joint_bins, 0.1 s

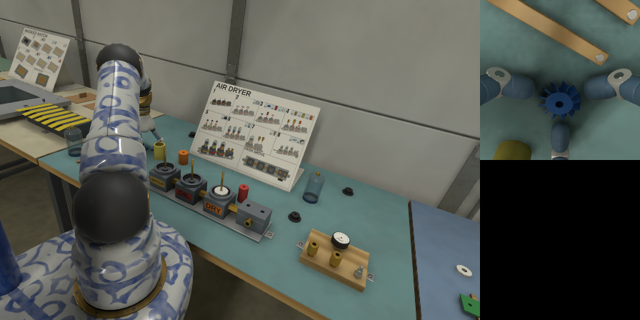R joints -46 57 -7 61 7 62 39, 504 411 -1, 0 0 -100, 100 0 0, 48, tips 0 -32 132, 27 15 132, -28 16 132. Torso joints 508. Base. Camera -152 -301 510, 80 36 -48, 47 -87 13

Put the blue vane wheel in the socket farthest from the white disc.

128 128 128 128 128 128 128 87 128 129 129 128 128 128 129 127 128 128 128 128 128
